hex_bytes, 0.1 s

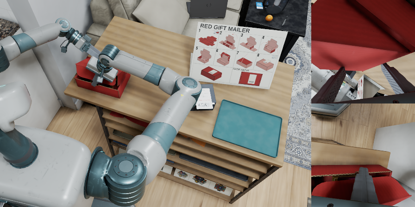R -265 1053 754, -40 91 13, -86 -42 29, 0. L -218 1044 879, 76 56 -32, -14 62 77, 91. Base. Camera 2003, 2 85 52, 100 -3 0

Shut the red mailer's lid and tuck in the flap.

7D87F47EC7F37D97C1FFF8188158167E37E97F34A5800800800
